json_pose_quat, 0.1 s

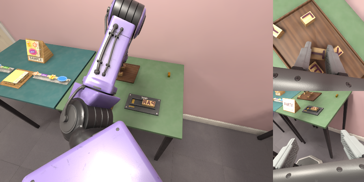R 334 -186 1111, 13 90 -43, 98 -17 -6, 94. L 364 714 908, 8 58 -81, 99 -12 1, 33. Base. Head 56 52. Camera 91 64 1493, 35 51 -79, 83 -56 0
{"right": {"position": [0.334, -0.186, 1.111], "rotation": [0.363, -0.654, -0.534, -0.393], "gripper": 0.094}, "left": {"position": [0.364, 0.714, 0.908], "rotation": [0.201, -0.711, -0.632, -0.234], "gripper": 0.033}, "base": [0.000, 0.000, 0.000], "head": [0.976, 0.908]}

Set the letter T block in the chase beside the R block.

{"right": {"position": [0.335, -0.187, 1.110], "rotation": [0.364, -0.654, -0.534, -0.393]}, "left": {"position": [0.356, 0.631, 0.922], "rotation": [0.234, -0.623, -0.718, -0.204], "gripper": 0.025}, "head": [0.974, 0.908]}
